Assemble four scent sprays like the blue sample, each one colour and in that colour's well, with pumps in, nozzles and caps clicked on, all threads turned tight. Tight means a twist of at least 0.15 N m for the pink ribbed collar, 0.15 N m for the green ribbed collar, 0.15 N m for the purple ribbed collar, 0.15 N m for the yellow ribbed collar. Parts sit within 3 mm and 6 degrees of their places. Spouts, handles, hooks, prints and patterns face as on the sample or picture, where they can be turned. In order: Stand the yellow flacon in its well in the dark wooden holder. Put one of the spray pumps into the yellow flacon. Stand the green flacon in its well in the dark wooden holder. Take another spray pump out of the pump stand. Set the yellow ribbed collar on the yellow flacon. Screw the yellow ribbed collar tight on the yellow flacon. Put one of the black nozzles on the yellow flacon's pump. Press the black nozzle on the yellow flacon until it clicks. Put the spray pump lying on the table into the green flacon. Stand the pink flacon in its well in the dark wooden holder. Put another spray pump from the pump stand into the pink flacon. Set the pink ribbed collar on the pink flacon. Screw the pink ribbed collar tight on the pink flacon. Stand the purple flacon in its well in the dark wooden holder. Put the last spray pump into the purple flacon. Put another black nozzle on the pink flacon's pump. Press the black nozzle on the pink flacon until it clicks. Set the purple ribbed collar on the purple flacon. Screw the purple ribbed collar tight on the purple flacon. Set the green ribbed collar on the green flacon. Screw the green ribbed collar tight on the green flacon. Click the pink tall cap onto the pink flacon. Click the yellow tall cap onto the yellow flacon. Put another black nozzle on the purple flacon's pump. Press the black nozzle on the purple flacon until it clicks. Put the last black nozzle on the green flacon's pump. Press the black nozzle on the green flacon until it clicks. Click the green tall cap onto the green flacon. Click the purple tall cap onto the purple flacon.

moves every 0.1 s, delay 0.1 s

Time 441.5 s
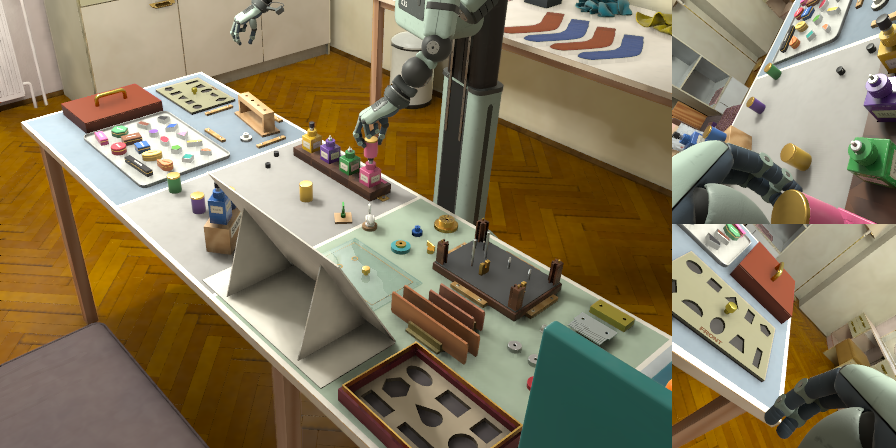C533 R424704836491600498406491466024t512521605i520557606m505558606r492534555e490601856 L520698645499600501599501517025t514479604i520442605m505442605r491463546e564588666

L501515500
L502515500
L501515500
L501513500
L502512500
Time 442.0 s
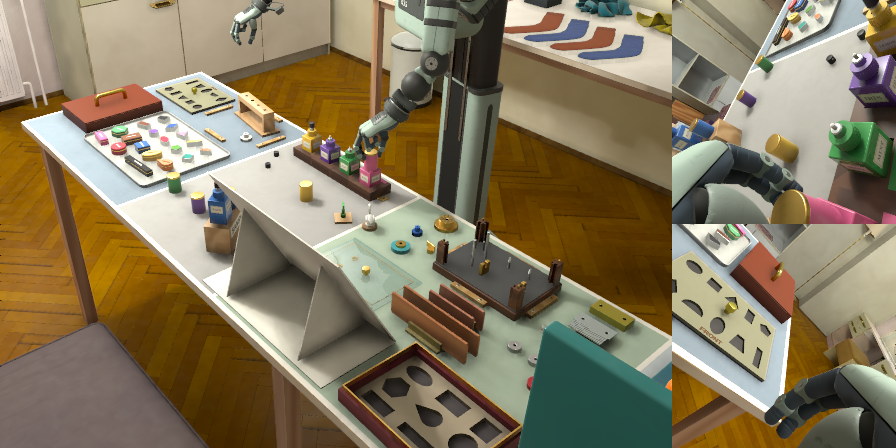C533 R424704836491600498406491466024t512521605i520557606m505558606r492534555e490601856 L520707645499600501599501517025t514479604i521443605m505442605r491463546e561595662

L502514500
L502513500
L502509499501500499500
L503504499
L503498499
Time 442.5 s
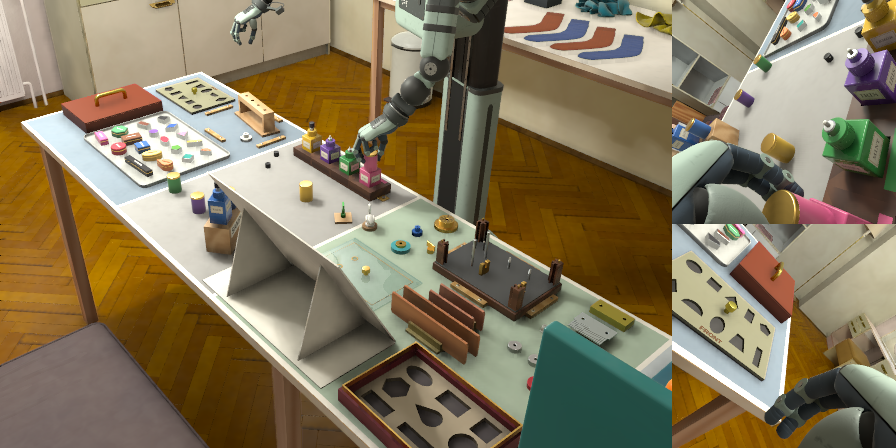C533 R424704837491600498406491466024t512521605i520557606m505558606r492534555e490601856 L519709646498600500599502517024t514480604i520445605m505443604r491463546e561597661

L503494499
L502491499
L502491500
L502494501
hold
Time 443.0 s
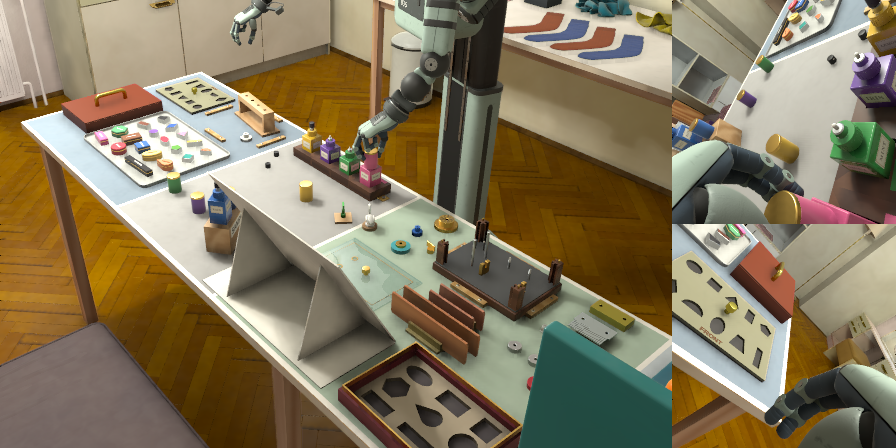C533 R424704836491600498406491466024t512521605i520557606m505558606r492534555e490601856 L520706645499600501599501517024t514480604i520444605m505442605r491463546e562594662

hold
hold
L502503500
L502506501t502474491i498511496m499513495
L502507501t500491498i499504499m500505499
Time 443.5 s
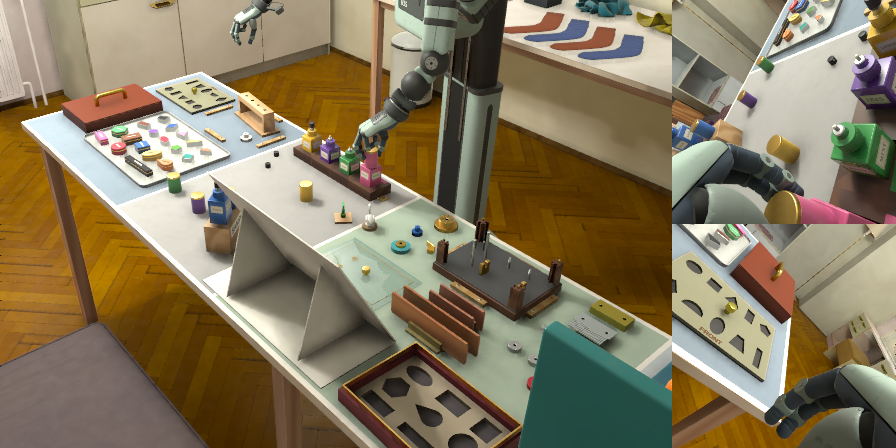C533 R424704836491600498406491466024t512521605i520557606m505558606r492534555e490601856 L520706645499600501599501517024t514480604i520444605m505442605r491463546e562594662

L501506500t500501500i500499500m501500500
Lm501499500
Li500499500m500499500
Lt500500499i500499500m500499500
Lt500502500i500497500m500497500
Lt499506500i500493500m500493500r500501502
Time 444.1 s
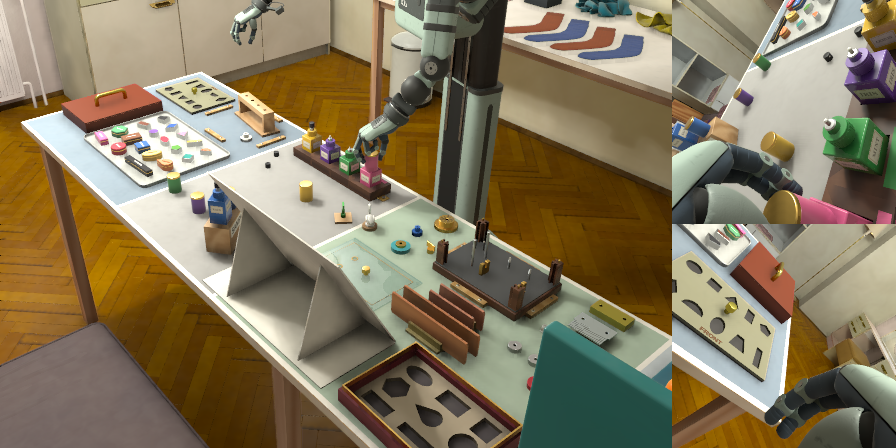C533 R424704837491600498406491466024t512521605i520557606m505558606r492534555e490601856 L520709645499600501599501517029t514483604i520442605m505440605r491463546e561596661

Lt499508500i500491500m500491500r500502505
Lt499505500i500494500m500495500r500502506
Lr500502506
L501496500r500501504
L501491500t500499500r500500503
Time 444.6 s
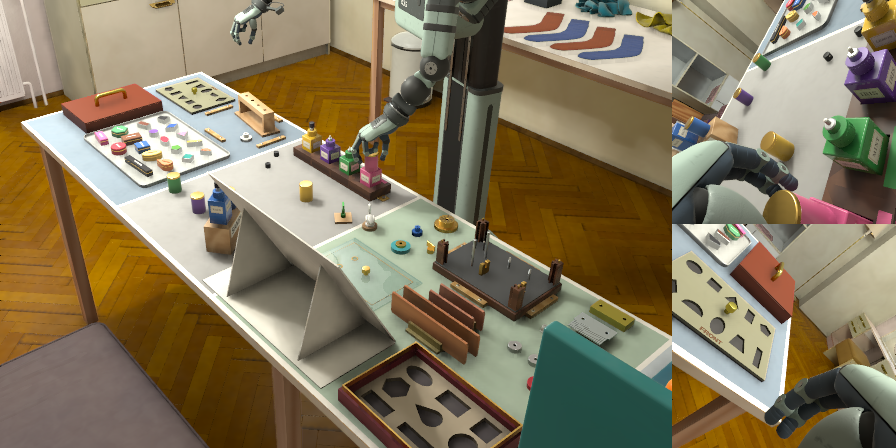C533 R424704836491600498406491466024t512521605i520557606m505558606r492534555e490601856 L520708645499600501599501517044t513489604i520433605m506432605r491466553e561596661

L502484500
L501479500
L499478500
L495480499t500501500i499498500m500499500
L485487496
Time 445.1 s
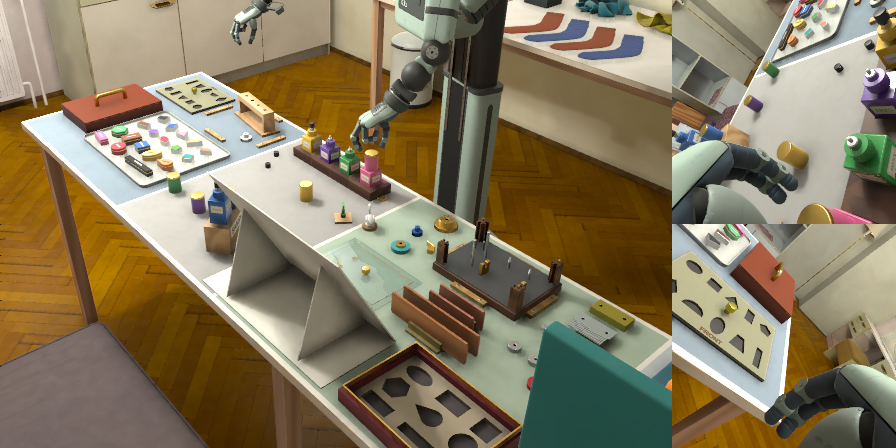C533 R424704837491600498406491466024t512521605i520557606m505558606r492534555e490601856 L519699645499600501599501517043t513489604i520433605m506432605r491466555e563589665

L475495494500501500500
L465504490500502500500
L458512488500502499500
L455520488499502500500
L457525489499503500500
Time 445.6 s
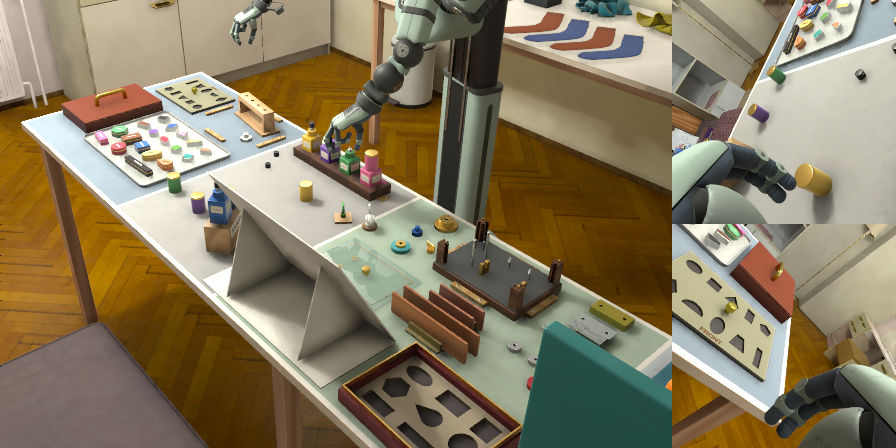C533 R424704836491600498406491466024t512521605i520557606m505558606r492534555e490601856 L501700640500600501599500514045t513489604i520432605m506431605r491466555e555593667

L463526490
L470524491499501500500
L480519495
L489513497500501501500
L496506499
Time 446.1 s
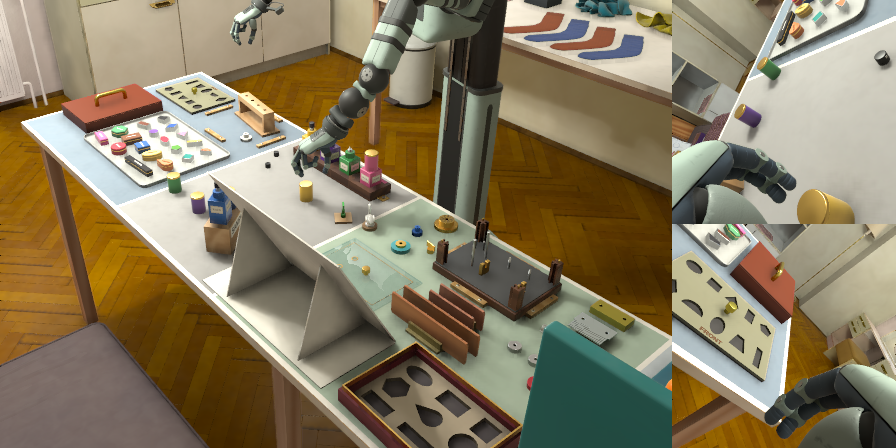C533 R423704836491600498406491466024t512521605i520557606m505558606r492534555e490601856 L484713636501600500599499511045t513489604i520432605m506431605r491466555e543610665

hold
L501499500
hold
L501500500
L499502499
L496505499499500500500
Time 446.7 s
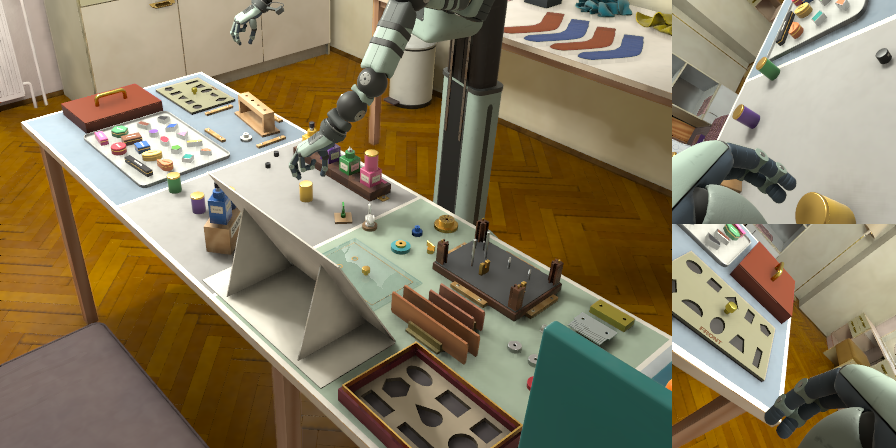C533 R424704837491600498406491466024t512521605i520557606m505558606r492534555e490601856 L483715636500600500599500511045t513489604i520432605m506431605r491466555e542613665

L495511499
L494515499t500498500i500502500m500502500
L496516499t500495500i500505500m500505500
L500514499
L501507500t500495500i500505500m500505500
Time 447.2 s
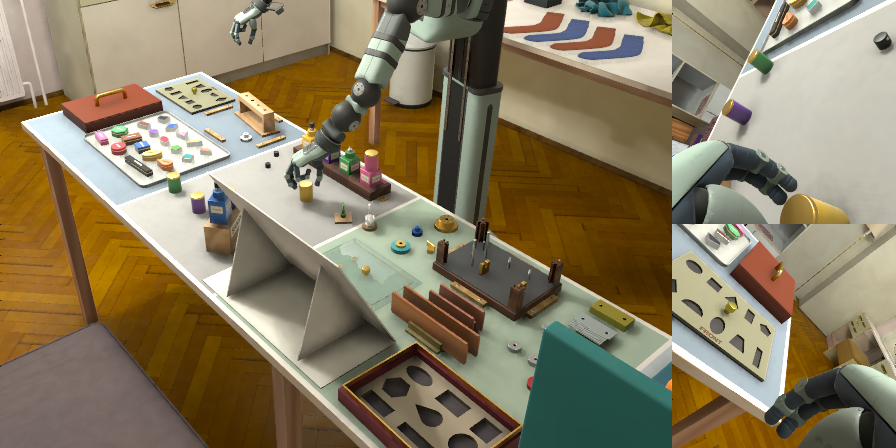C533 R423704837491600498406491466024t512521605i520557606m505558606r492534555e490601856 L480722635501600500599499511040t513487604i520435605m506435605r491466555e540620665

Lt500496500i500504500m500505500
Li500504500m500505500
Lt500496500i500504500m500505500
Li500504500m500505500
L502500500t500501500i500504500m499500500
Lt500497499i500501500m500502499
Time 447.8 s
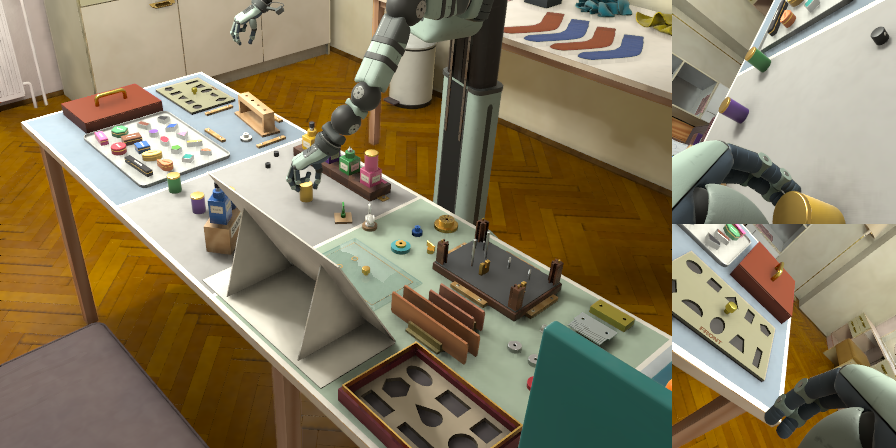C533 R424704837491600498406491466024t512521605i520557606m505558606r492534555e490601856 L480723635500600499599500511029t513483605i520441605m506441606r491466555e539622665

Lt500488498i500503499m500505498r500500498
L501499500
L501494500t501487497i500504499m500506498r500500497
L501487501t501487497i499505499m499507498
L501478505500501500500t501486497i499507499m499508498r500500498
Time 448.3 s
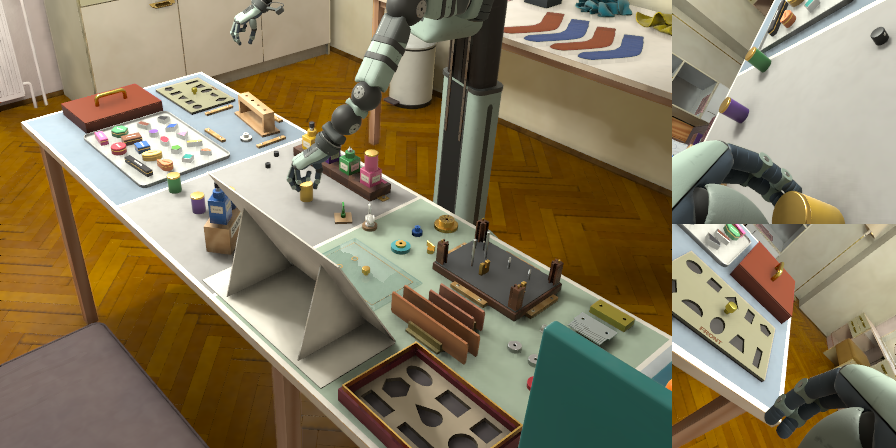C533 R424704836491600498406491466024t512521605i520557606m505558606r492534555e490601856 L480722635500600500599500511027t513481604i520442605m506441605r491466553e540621665

L501470511r500500498
L502465520500501500500r500500498
L502464528
L502468535500502500500r500499498
L502473541499503500500
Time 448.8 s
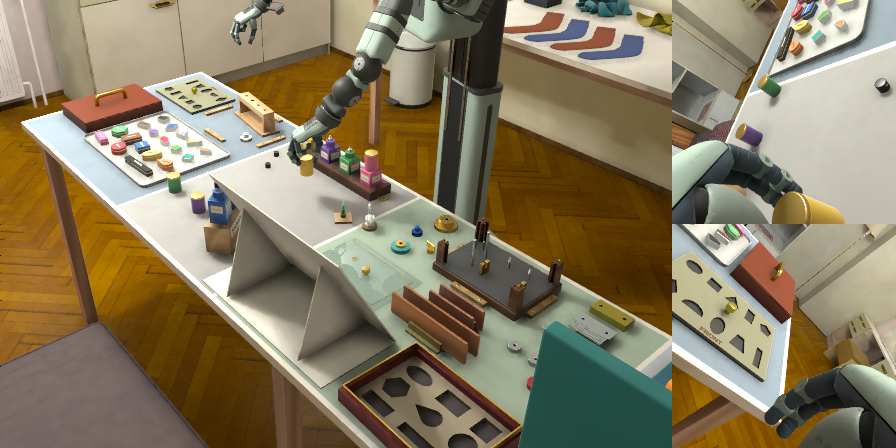C533 R424704837491600498406491466024t512521605i520557606m505558606r492534555e490601856 L481706643500600499600500509026t513481604i520442605m505442605r491466550e541604670

L502478544499503500500
L503481546500502500500r500499498
L503484547500502500500
L503487547500503500500t501485496m500508497
L502489546500503500500t501486497
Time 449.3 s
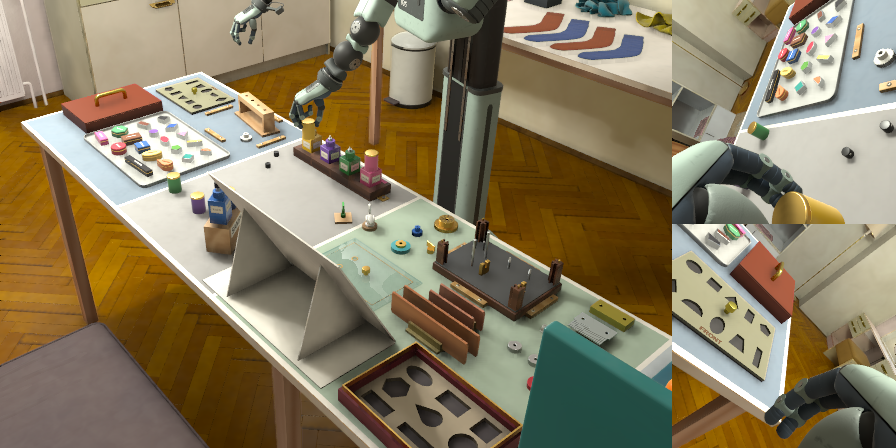C533 R424704837491600498406491466024t512521605i520557606m505558606r492534555e490601856 L481694668500600498600500505026t513481604i520442605m505442605r491464548e541588684

L502492542500503500500t501485496
L502498534t501486497
L502503524
L502506513500501500500
L502506505
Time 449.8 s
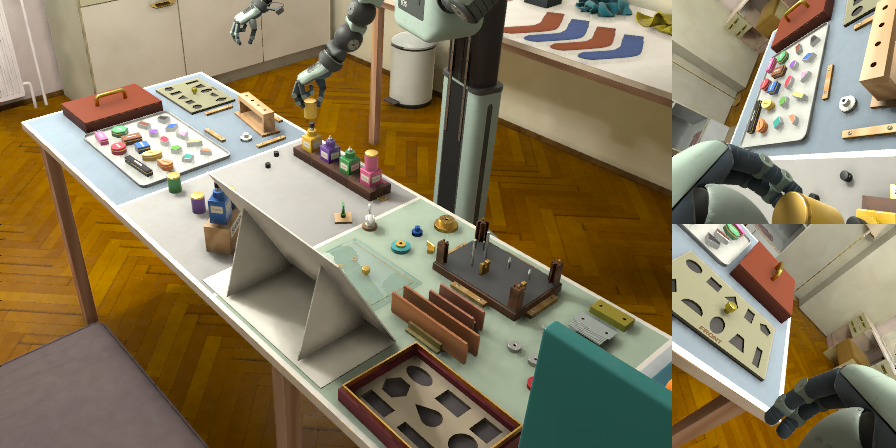C533 R424704837491600498406491466024t512521605i520557606m505558606r492534555e490601856 L482692689500600497600500501026t513481604i520442605m505442605r491464547e539582696

hold
hold
L501500500
hold
Lt502483496i499507498m500509497
L501501499501500500500t502477493i499510497m500511496
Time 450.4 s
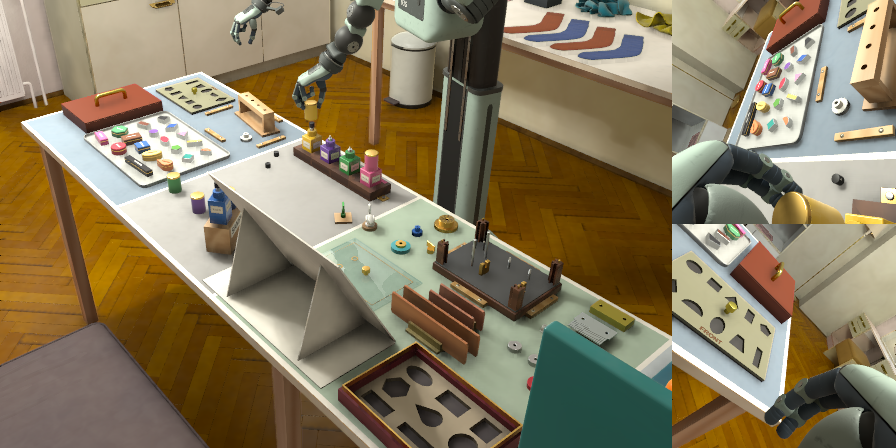C533 R424704837491600498406491466024t512521605i520557606m505558606r492534555e490601856 L482694690500600497600500500026t513481604i520442605m505442605r491464547e538583697

L502503499i499511497m500512496
L502506500501500500500t502476492m500513495
L502509500501500500500
L502512500501500500500
L502514499
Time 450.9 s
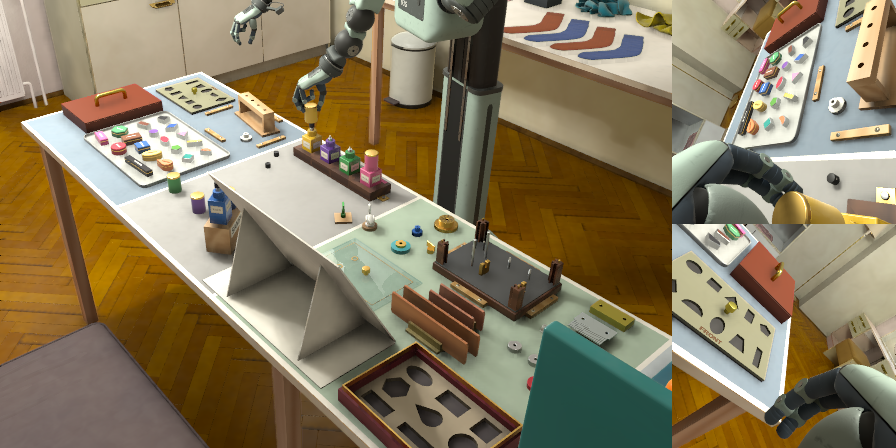C533 R424704837491600498406491466024t512521605i520557606m505558606r492534555e490601856 L482697690500600499600500500025t513480604i520443605m505442605r491464547e537585695

L502516499
L501516499
L501515500
L501515500
L501514500
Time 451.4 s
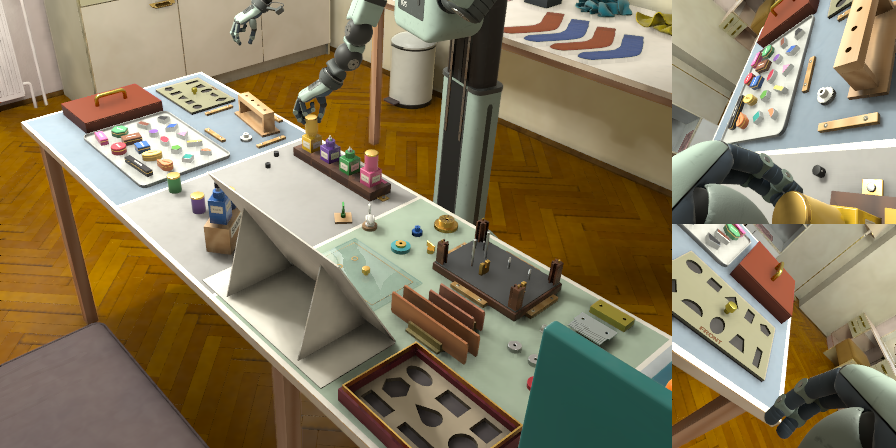C533 R424704837491600498406491466024t512521605i520557606m505558606r492534555e490601856 L483705690501600500600499500025t513480604i520443605m505442605r491464547e532592693

L502513500t502474491i498512496m499514495
L502513500t503471490i498513496m499514495
L502512499t503468488i498514496m499515495
L502508499t503466487i498514496m500516494
L503504498
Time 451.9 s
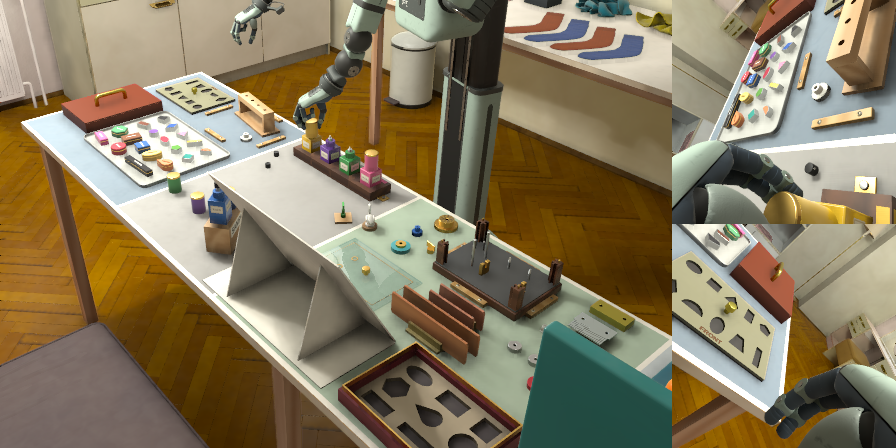C533 R424704837491600498406491466024t512521605i520557606m505558606r492534555e490601856 L482709691499600499600501500024t514481604i520445604m504444604r491464547e530596692

L503498498t502466486
L503493499
L502491500
L502491500t501474491i499511496m499514494r500499499
L502494500t501477493i499510497m499513495
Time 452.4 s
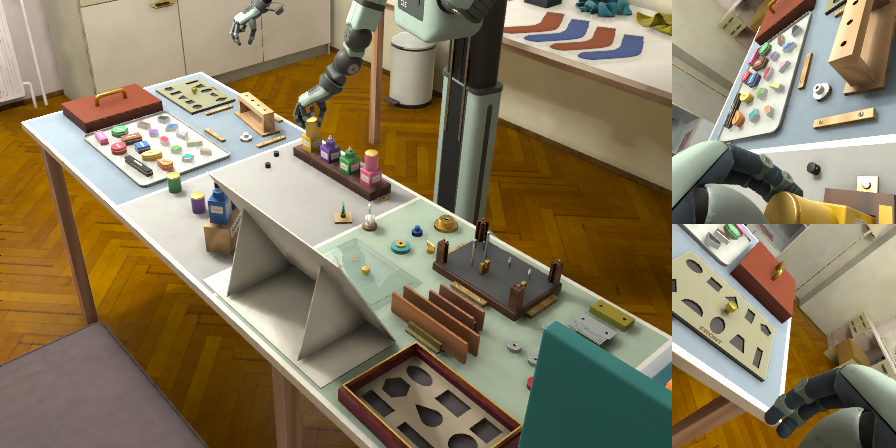C533 R423704836491600498406491466024t512521605i520557606m505558606r492534555e490601856 L482707690500600500600500500024t514480604i519444605m505443605r491464547e532593692

hold
Lt501476492
hold
hold
hold
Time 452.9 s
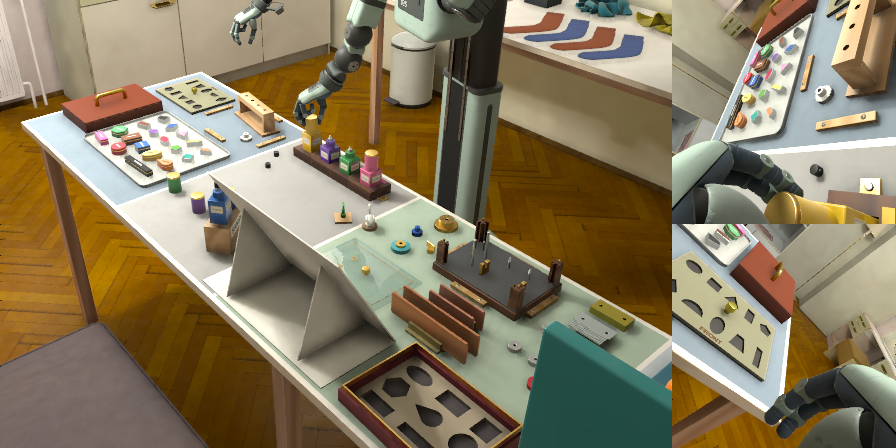C533 R423704837491600498406491466024t512521605i520557606m505558606r492534555e490601856 L482706690500600500600500500025t514481604i520444605m504443605r491463546e532592692

hold
L502499499
hold
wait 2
L502503500
L502506500t501482495i499508498m500510496
